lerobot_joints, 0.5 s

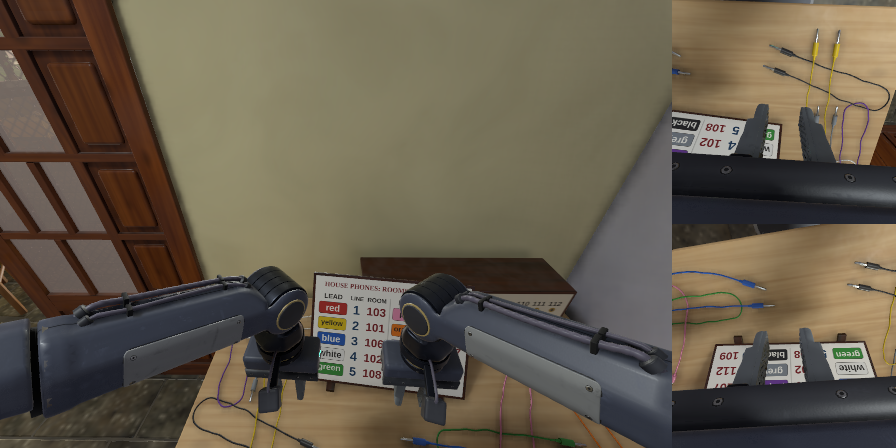R joints -54 7 -22 116 -15 69 39, 314 -105 310, 0 0 -100, 0 100 0, 29. L joints -27 6 7 116 -18 70 42, 312 104 310, 0 0 -100, 0 100 0, 29. Torso joints 587. Base. Head 4 31. Camera 63 6 804, 85 6 -52, 7 -100 0
{"right_j1.pos": -54.1, "right_j2.pos": 6.6, "right_j3.pos": -22.4, "right_j4.pos": 116.0, "right_j5.pos": -15.5, "right_j6.pos": 69.1, "right_j7.pos": 38.5, "right_grip.pos": 26, "left_j1.pos": -26.9, "left_j2.pos": 6.1, "left_j3.pos": 7.1, "left_j4.pos": 116.1, "left_j5.pos": -18.3, "left_j6.pos": 70.4, "left_j7.pos": 42.2, "left_grip.pos": 26, "t1.pos": 587.0, "forward.pos": 0.0, "left.pos": 0.0, "turn_left.pos": 0.0, "pan.pos": 3.8, "tilt.pos": 31.1}

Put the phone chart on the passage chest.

{"right_j1.pos": -53.8, "right_j2.pos": 7.0, "right_j3.pos": -22.5, "right_j4.pos": 115.7, "right_j5.pos": -15.3, "right_j6.pos": 69.0, "right_j7.pos": 38.1, "right_grip.pos": 26, "left_j1.pos": -26.7, "left_j2.pos": 6.5, "left_j3.pos": 7.0, "left_j4.pos": 115.8, "left_j5.pos": -18.4, "left_j6.pos": 70.3, "left_j7.pos": 42.0, "left_grip.pos": 26, "t1.pos": 587.0, "forward.pos": 21.7, "left.pos": 0.2, "turn_left.pos": 2.3, "pan.pos": 3.8, "tilt.pos": 31.1}
